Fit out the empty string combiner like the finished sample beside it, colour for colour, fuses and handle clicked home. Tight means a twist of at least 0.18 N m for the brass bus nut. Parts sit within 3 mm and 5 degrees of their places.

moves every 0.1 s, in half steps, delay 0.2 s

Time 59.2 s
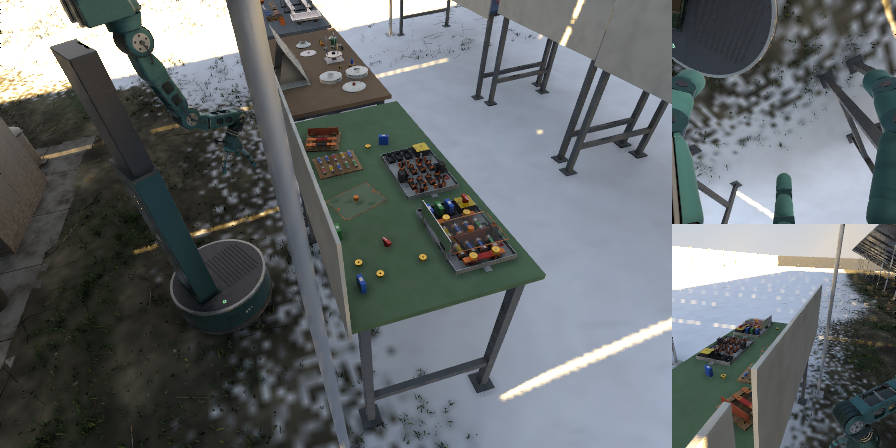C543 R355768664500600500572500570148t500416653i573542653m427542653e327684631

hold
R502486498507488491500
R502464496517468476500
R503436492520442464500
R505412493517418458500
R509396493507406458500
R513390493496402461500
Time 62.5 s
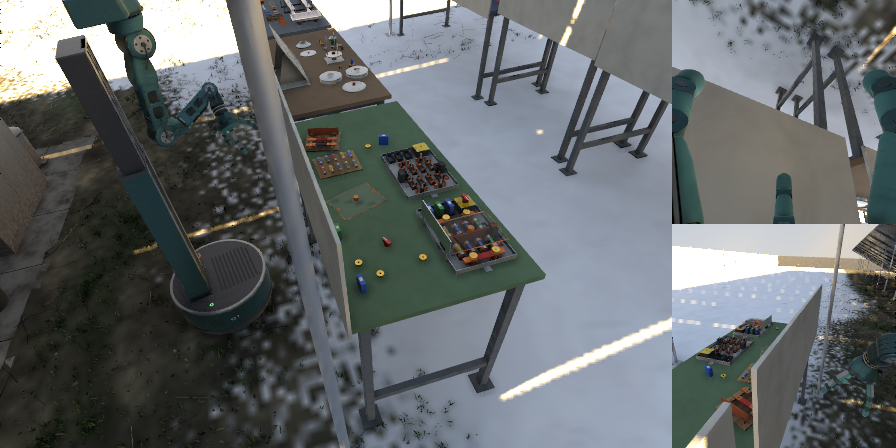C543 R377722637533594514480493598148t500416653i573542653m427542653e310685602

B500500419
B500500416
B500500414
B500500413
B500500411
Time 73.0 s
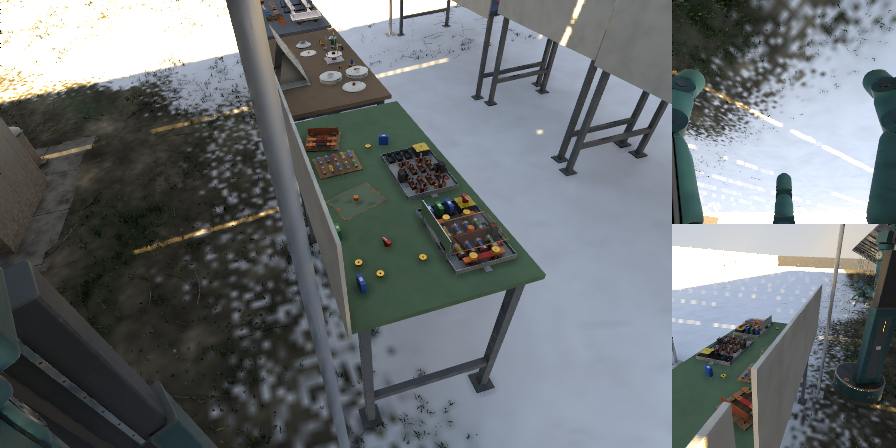C543 R441722235522594472588493546148t500416653i573542653m427542653e389685290

B571506585
B572506586
B573506587
B574507588
B573507588
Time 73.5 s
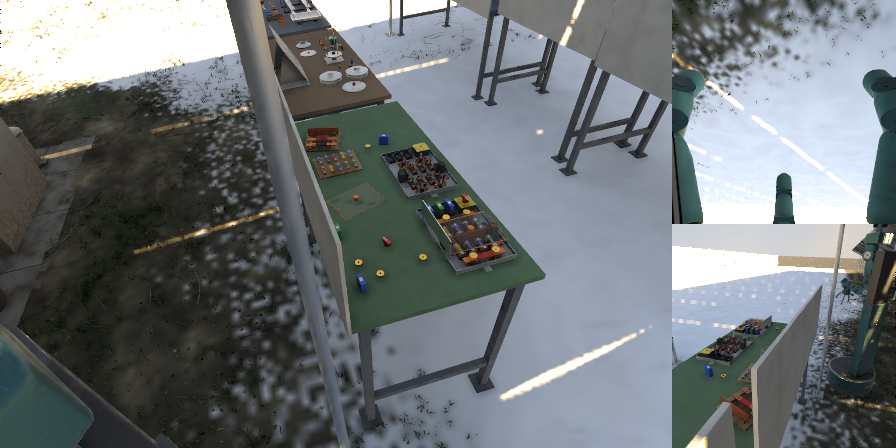C543 R486722231529594480570493571148t500416653i573542653m427542653e419685268

B573506586
B573506585
B572506585
B569506583
B567506581
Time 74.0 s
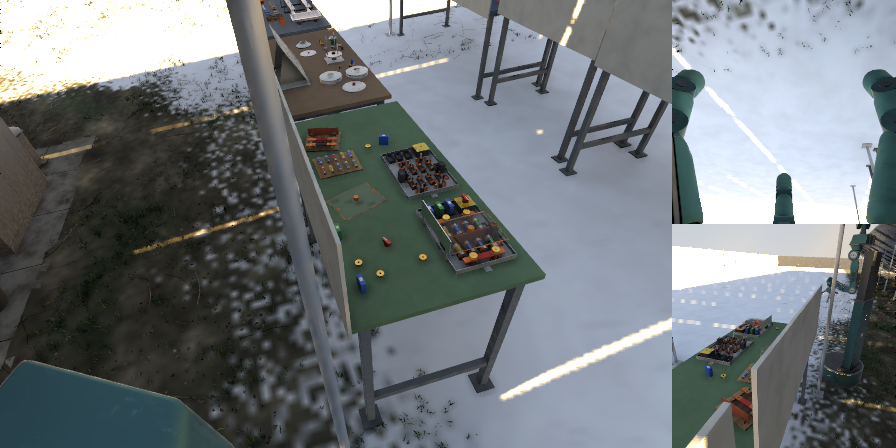C543 R532722241534594491544493590148t500416653i573542653m427542653e457685255

B565506577
B563505574
B560505569
B556505565
B552504561
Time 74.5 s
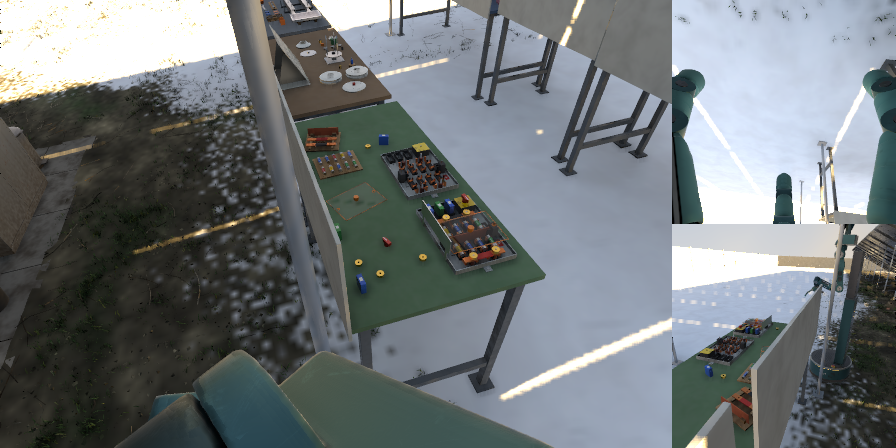C543 R569722263535594501516493599148t500416653i573542653m427542653e493685254

B548504554
B544503548
B540503542
B535502536
B530502530
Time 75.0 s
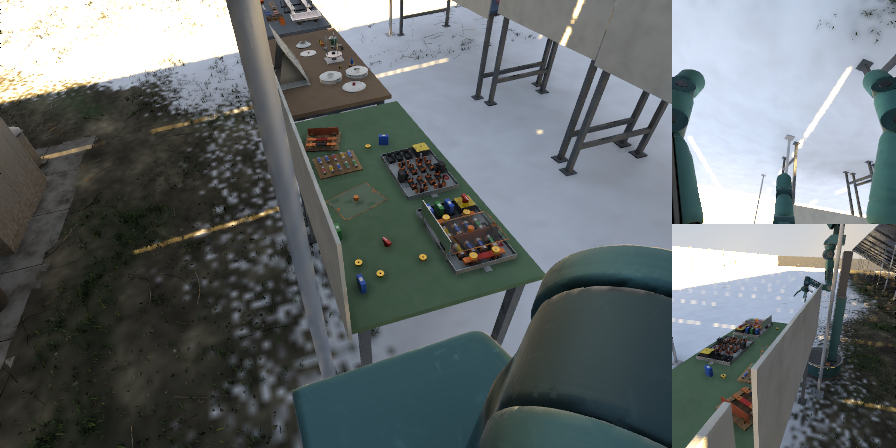C543 R592722288534594509492493599148t500416653i573542653m427542653e520685261

B525501523
R498498498 B520501517
B514501512
B509501508
hold
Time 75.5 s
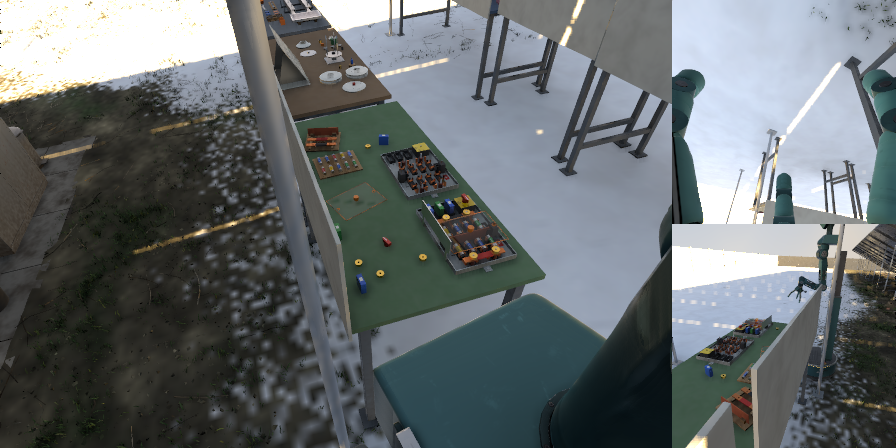C543 R603722303533594513480493598148t500416653i573542653m427542653e535685268

B504501501
B507501501
B514501501
B521501498
B528500495
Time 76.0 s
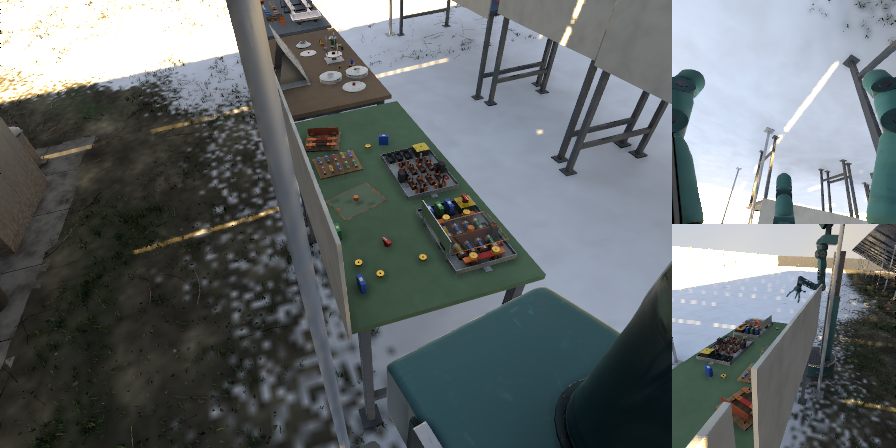C543 R605722305533593514478493597148t500416653i573542653m427542653e538685270

B534500491
B539500490
B545499491
B550499490
B555499491
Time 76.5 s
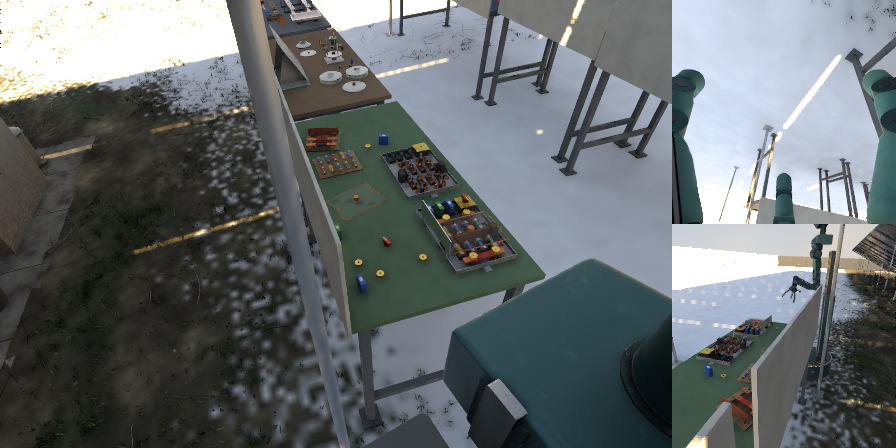C543 R616722312532593514477493597148t500416653i573542653m427542653e551685276

B559498493
B563498493
B566498495
B569498498
B572498498
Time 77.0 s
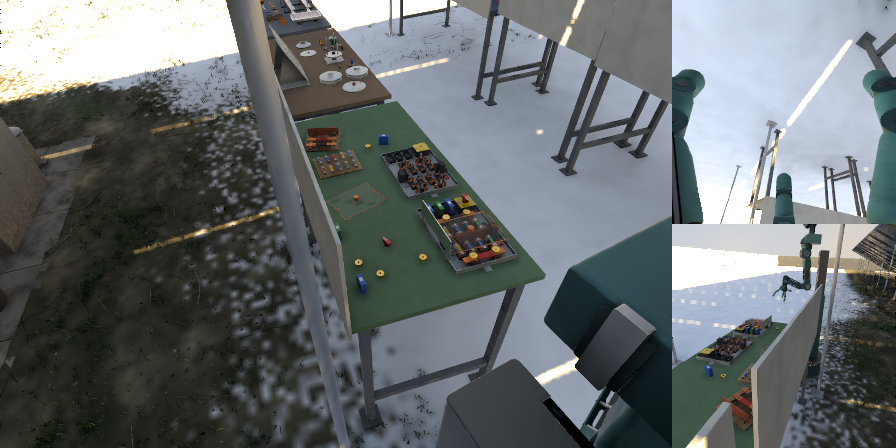C543 R645722325533593514479493597148t500416653i573542653m427542653e578685289

B575498499
B576498500
B577499502
B577499503
B577499502
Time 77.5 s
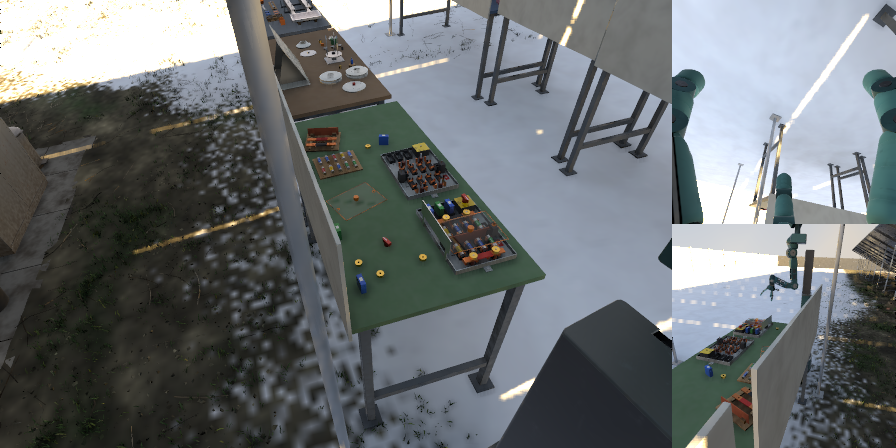C543 R679722339533594514480493598148t500416653i573542653m427542653e612685304

B576499501
B575499502
B573499502
B571500502
B568500502
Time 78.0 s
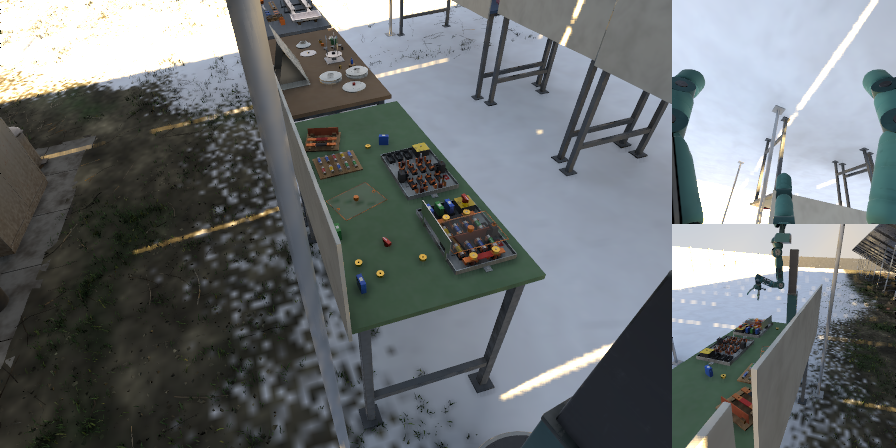C543 R716722356533594514480493598148t500416653i573542653m427542653e648685321

B565500501
B561499499
B557499500
B553500501
B547500502
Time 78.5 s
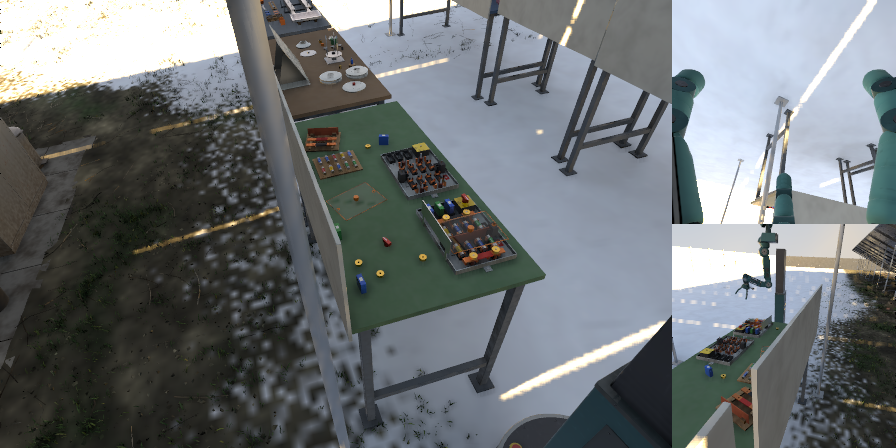C543 R747722371533594514480493598148t500416653i573542653m427542653e680685335

B542500501
B536500500
B530500500
B524500500
B518500500
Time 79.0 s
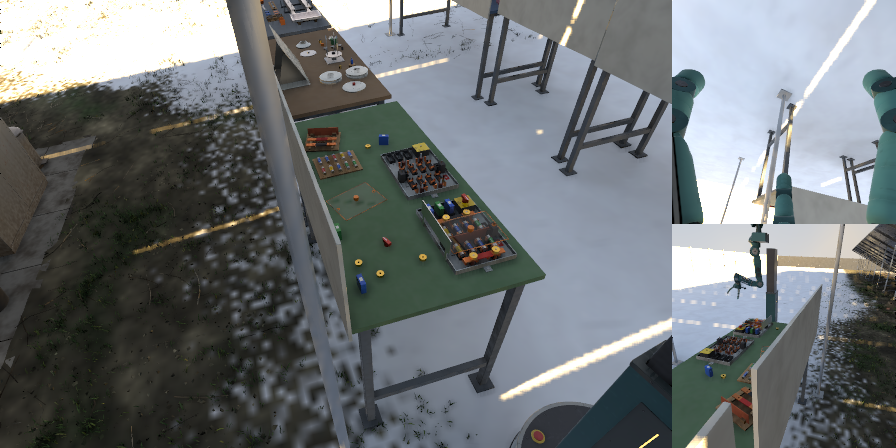C543 R768722380532594514480493598148t500416653i573542653m427542653e702685345

B511500500
B505500500
B504500502
B507500507
B513500515
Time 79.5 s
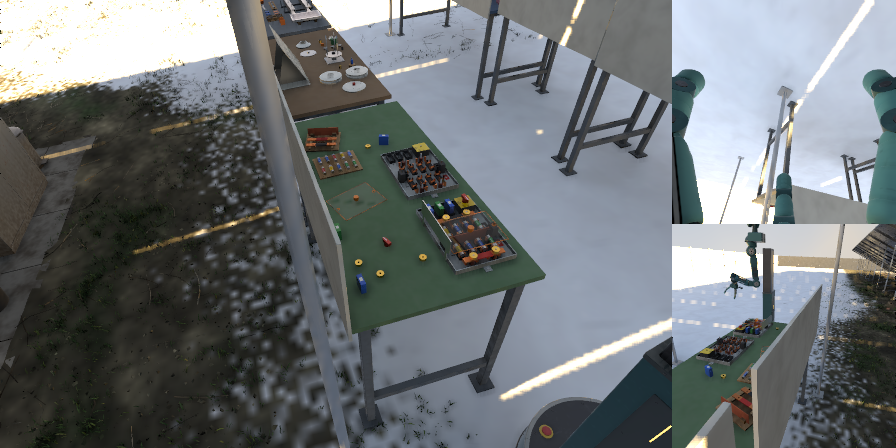C543 R777722384532594514479493598148t500416653i573542653m427542653e709685349

B520500525
B527500534
B532501542
B537501549
B542502556
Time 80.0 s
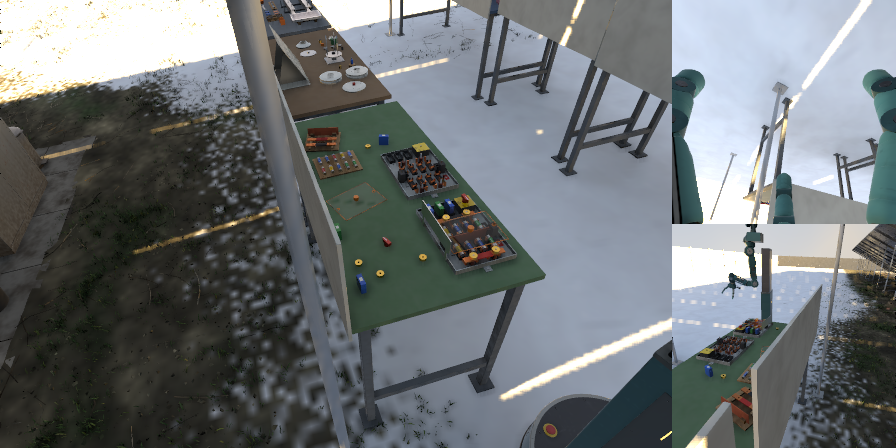C543 R781722392532593516473493596148t500416653i573542653m427542653e716685353

R498500502 B547503561
B552503568
B556504571
B560504576
B563505580
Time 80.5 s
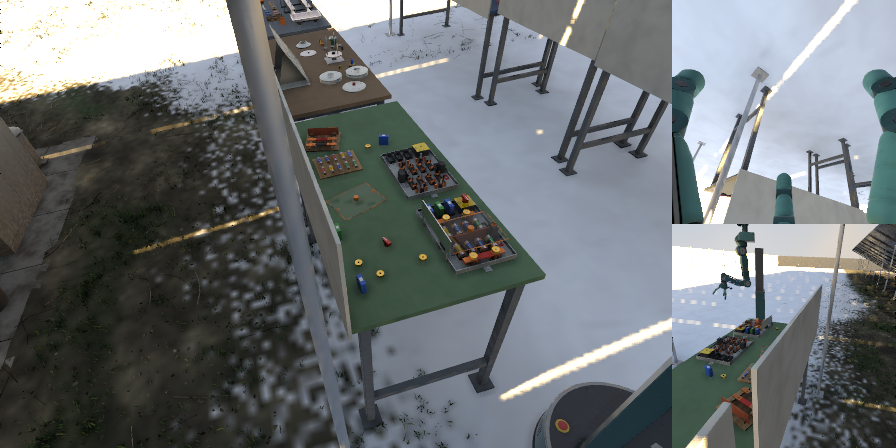C543 R790722418528593522455493589148t500416653i573542653m427542653e735685367

B565505582
B567506585
B569506586
B570506587
B571507587
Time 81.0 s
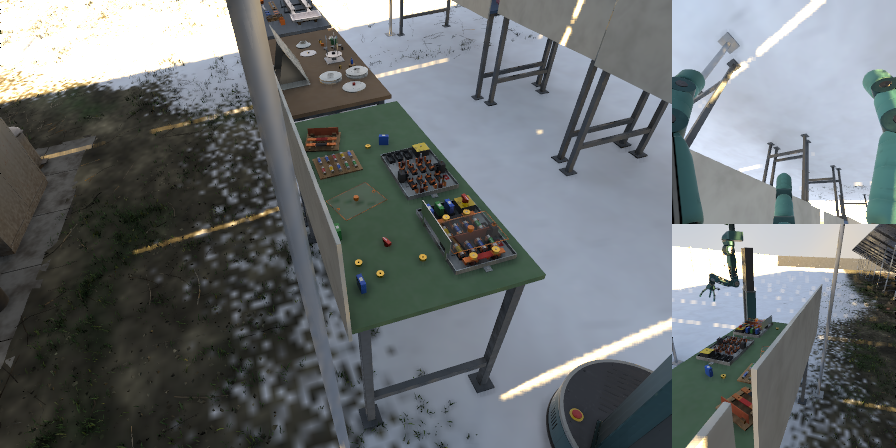C543 R795722459521594529432493573148t500416653i573542653m427542653e756685394

B571507588
B570507585
B569506582
B567506580
B566506579
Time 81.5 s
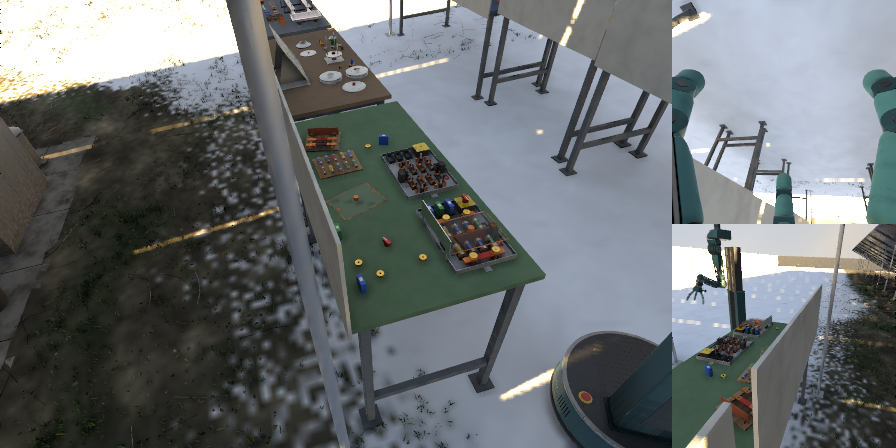C543 R785722504510594534412493547148t500416653i573542653m427542653e769685429

R498500500 B562505576
B559505571
B556505567
B552504562
B547504556
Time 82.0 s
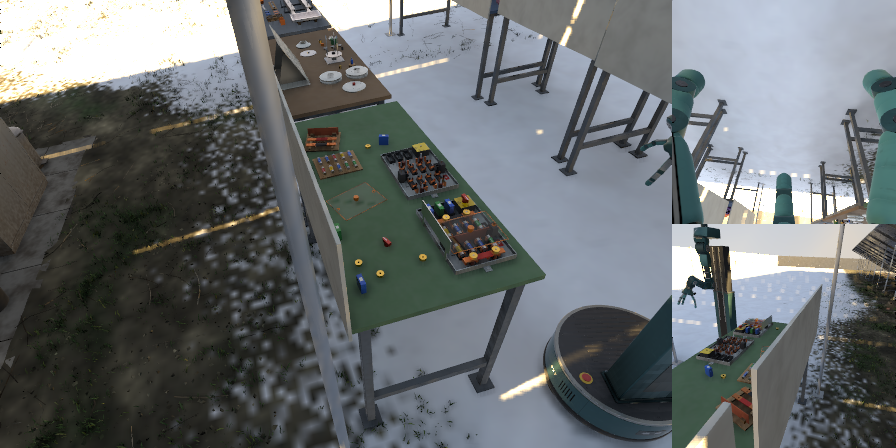C543 R765722540500594535402493520148t500416653i573542653m427542653e771685464

B542503550
B537503543
B531502534
B526502527
R502498498 B520501519
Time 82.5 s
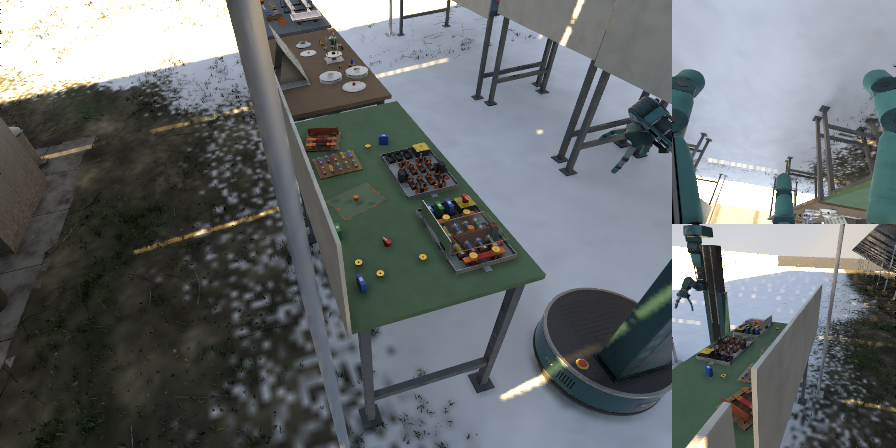C543 R744722562493594534400493499148t500416653i573542653m427542653e766685489

B514501513
B508501507
B504501503
B506501503
B514501506
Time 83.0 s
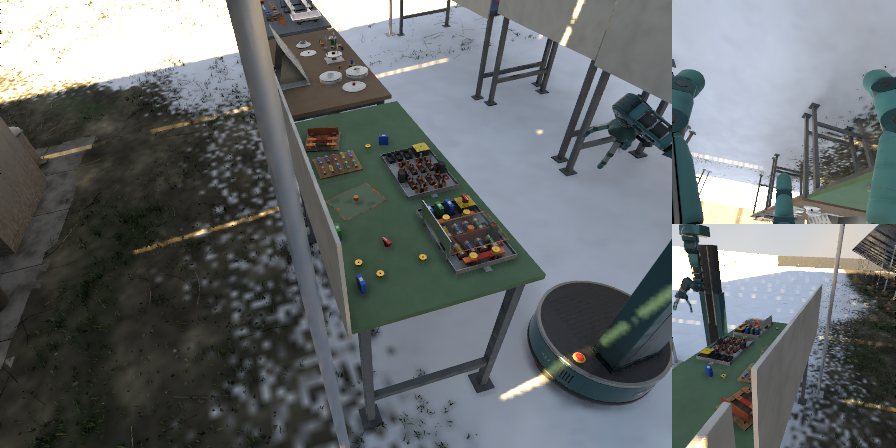C543 R735722570490594534401493491148t500416653i573542653m427542653e762685498

B524501508
R497504508 B532501505
B540501504
B548500505
B554500507
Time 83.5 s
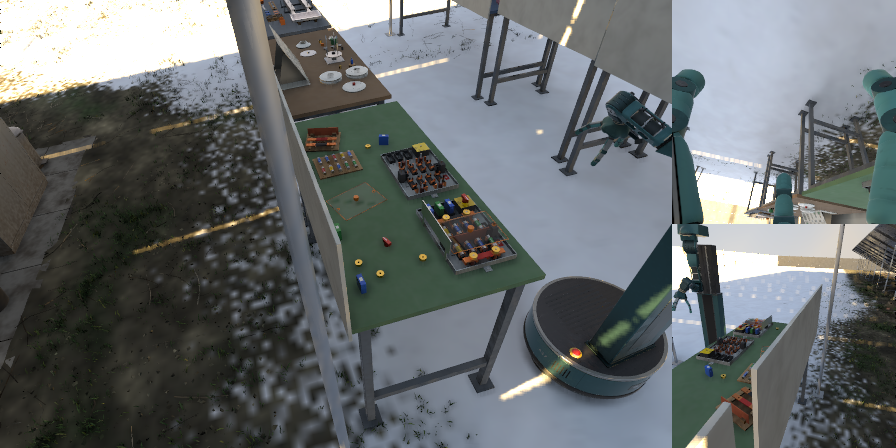C543 R730722576489593534401493487148t500416653i573542653m427542653e759685507

B560500510
B564500514
B568500515
B571500517
B573500519
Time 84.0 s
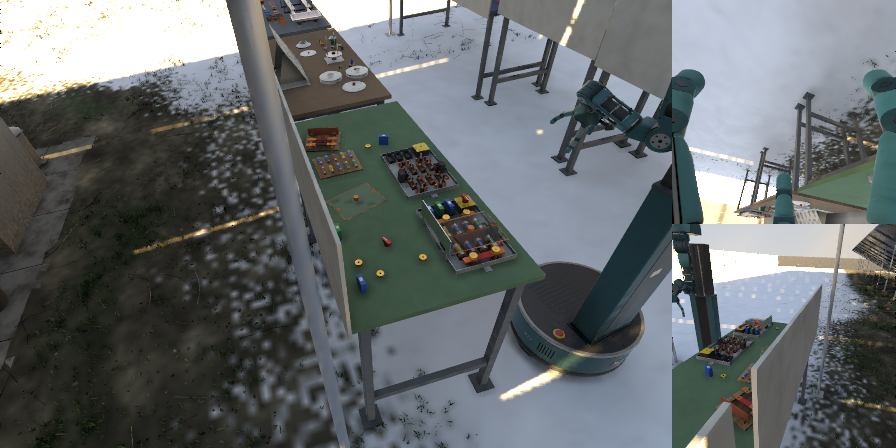C543 R715722601487593533402493482148t500416653i573542653m427542653e748685533

B574500521
B573500522
B572500521
B569500522
B566500522
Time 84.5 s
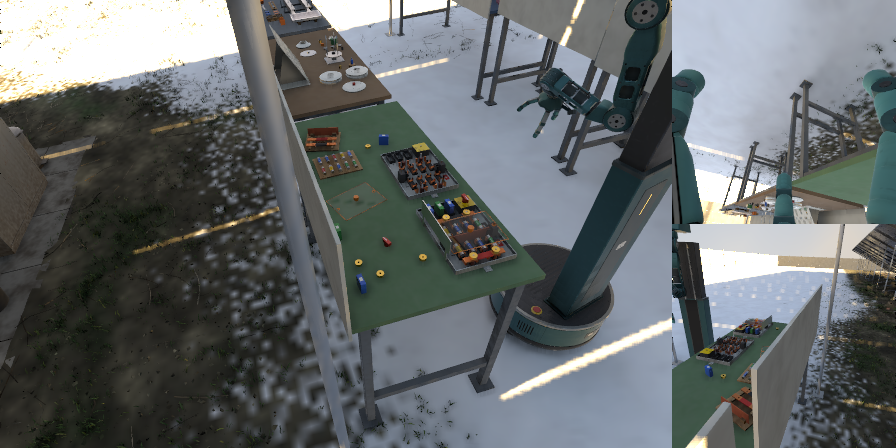C543 R693722633485594532403493475148t500416653i573542653m427542653e732685568

B560500521
B555500519
B549500517
B542500515
B534500512
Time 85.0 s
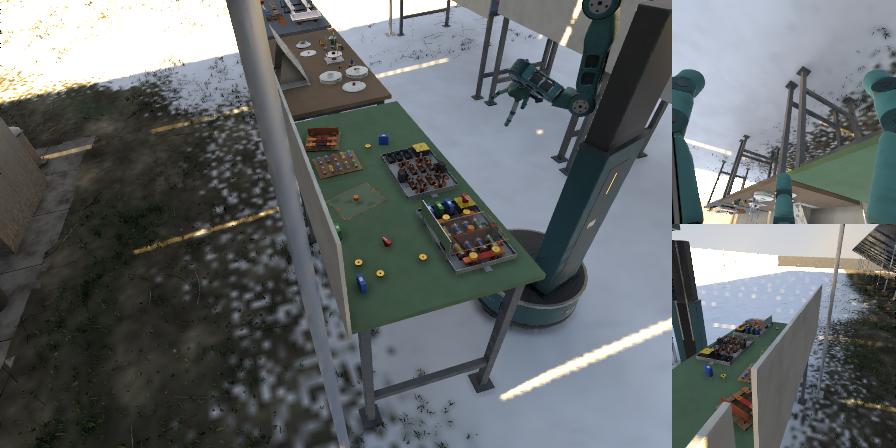C543 R672722660483594531405493468148t500416653i573542653m427542653e715685597

B525500509
B516500506
B508500503
hold
hold
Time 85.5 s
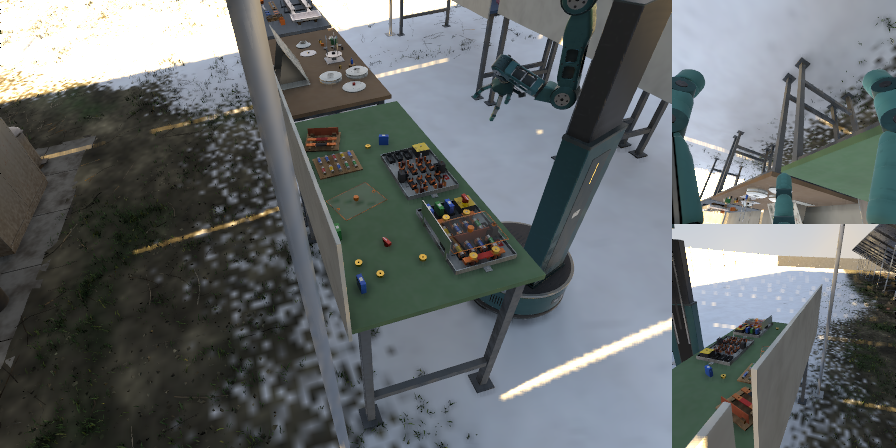C543 R660722672482594530407493465148t500416653i573542653m427542653e706685610

hold
hold
hold
B501500501
B504500506
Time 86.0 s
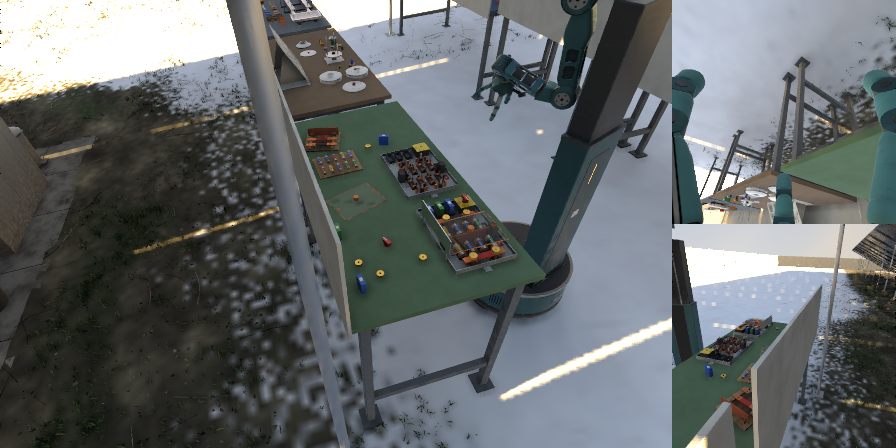C543 R660722672481593530407493465148t500416653i573542653m427542653e705685611

B510500515
B516500525
B523501533
B528501541
B534501549
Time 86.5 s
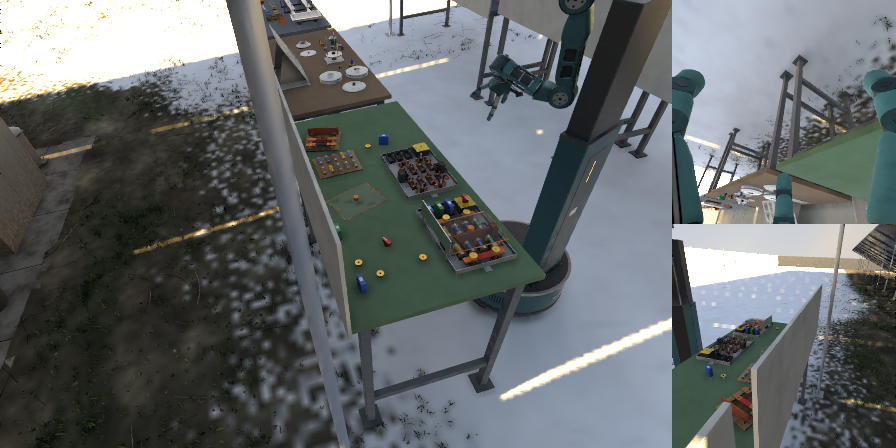C543 R656722673480593530408493461148t500416653i573542653m427542653e703685614

B538502556
R498500498 B543503564
B547503569
B551503572
B554504577
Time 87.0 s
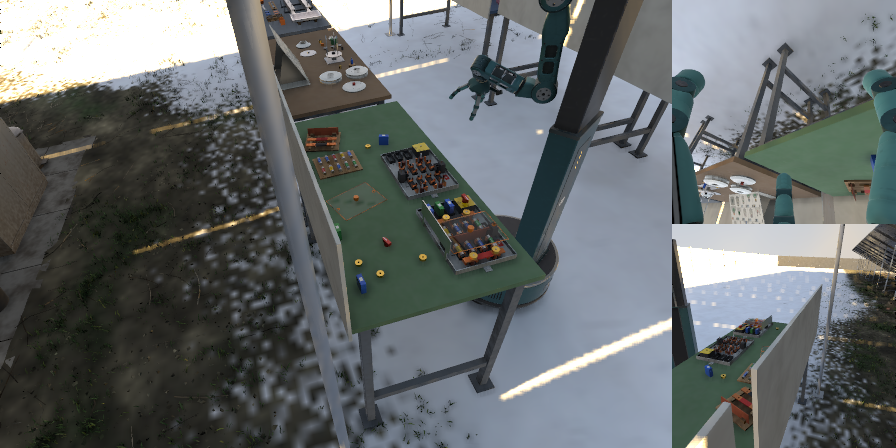C543 R632722676475593525417493445148t500416653i573542653m427542653e690685627

B556504582
B557505584
B558505584
R498500498 B559505585
B559505583
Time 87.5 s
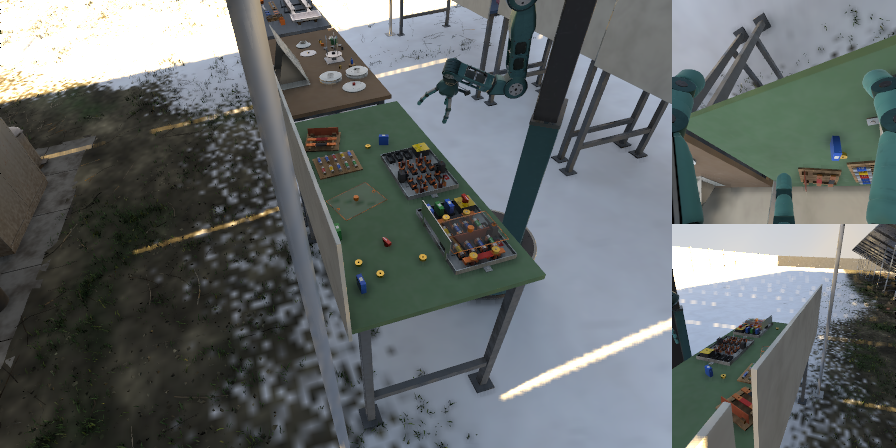C543 R595722673469594517436493424148t500416653i573542653m427542653e664685642

B558505583
B556505581
B554504577
B551504573
B548504569
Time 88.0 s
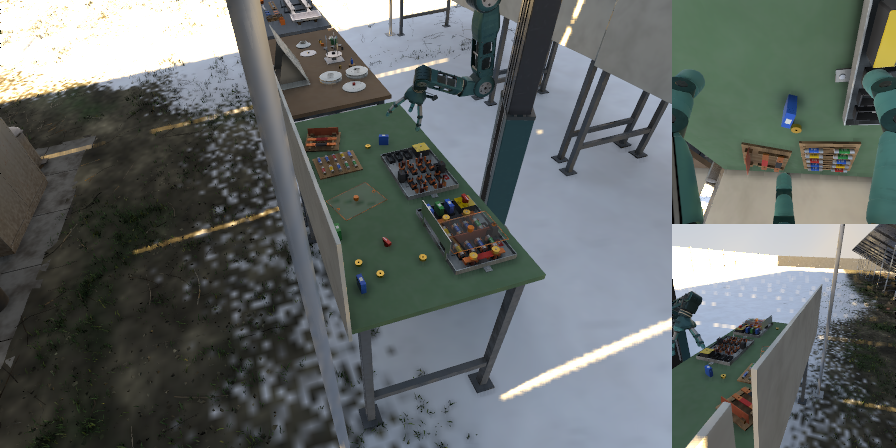C543 R558722658465594507462493408148t500416653i573542653m427542653e634685649

B544503564
B540503555
B535503549
B529502542
B523502532
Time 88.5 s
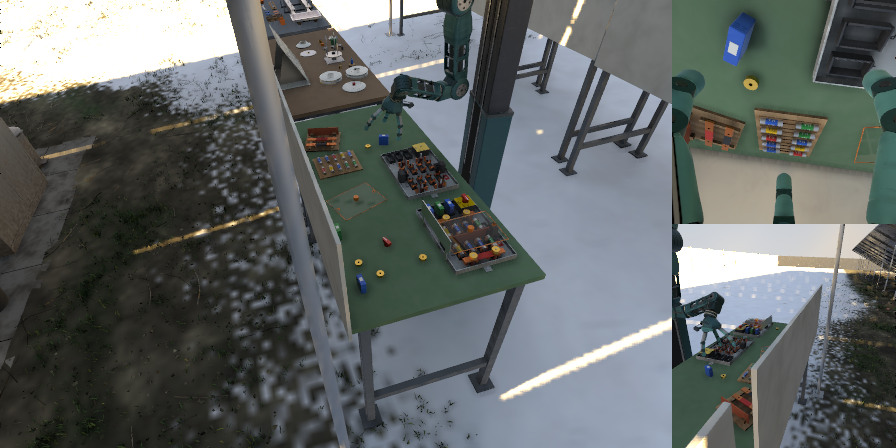C543 R532722638465594498486493401148t500416653i573542653m427542653e608685648

B518501524
R504498502 B512501517
B506501508
hold
hold
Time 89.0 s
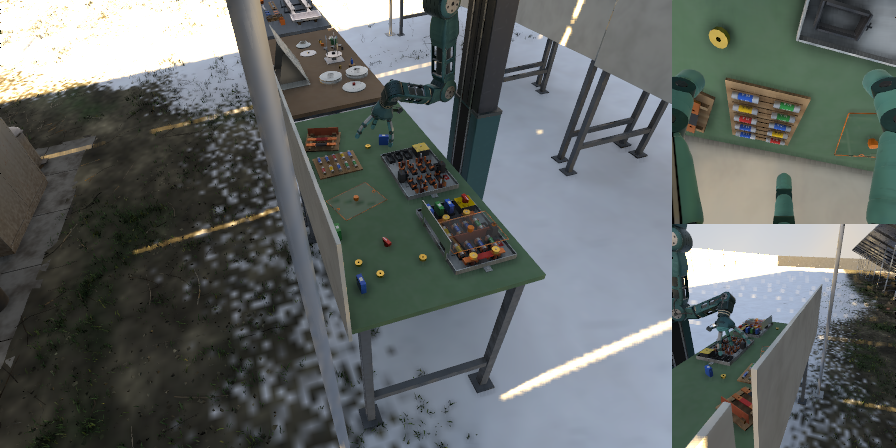C543 R522722627465594494497493400148t500416653i573542653m427542653e596685646

hold
hold
hold
hold
hold
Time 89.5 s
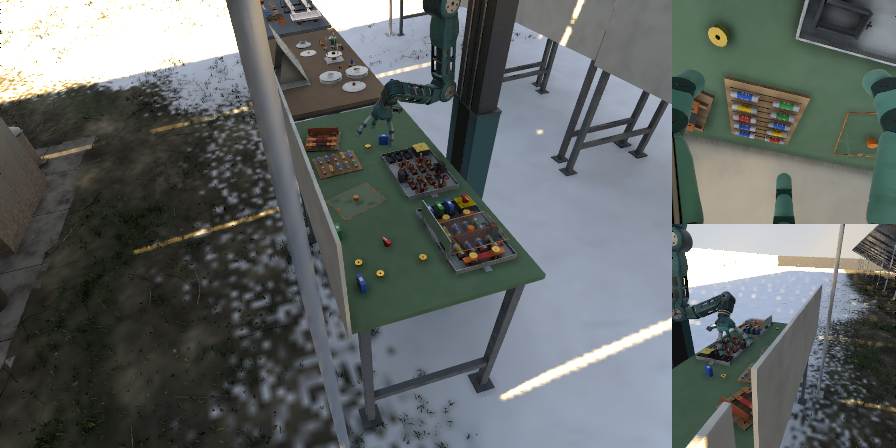C543 R522722627465593494497493400148t500416653i573542653m427542653e596685646

hold
R481504512497518508500t500501500i499500500m501500500 B500500500
R459510522494536515500t500507500i494497500m506497500
R446514528489556523500t500512500i490494500m510494500
R442514530483568526500t500511500i490494500m510494500
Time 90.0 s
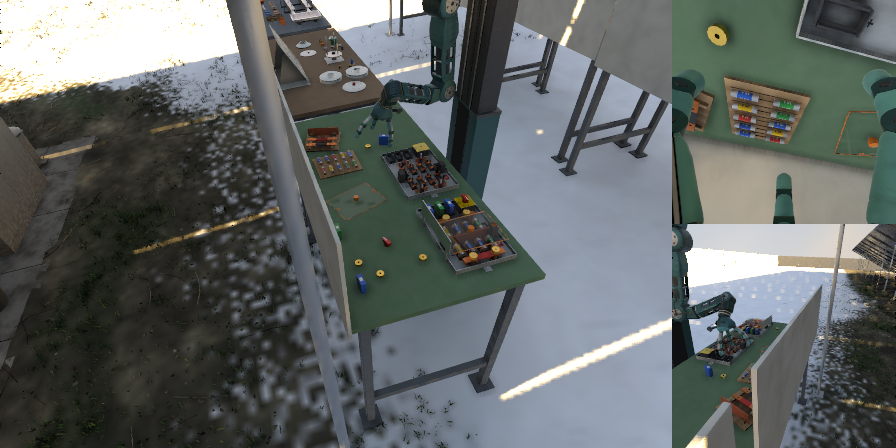C543 R521722627463593495494492401148t500416653i573542653m427542653e596685645

R446512528473574527500t500508500i491495500m509495500
R453510527465574528500t500505500i491495500m509495500
R461510524459574526500t500505500i491495500m509495500
R465508520455574523500t500506500i491495500m509495500
R468506516454576519500t500507500i491495500m509495500
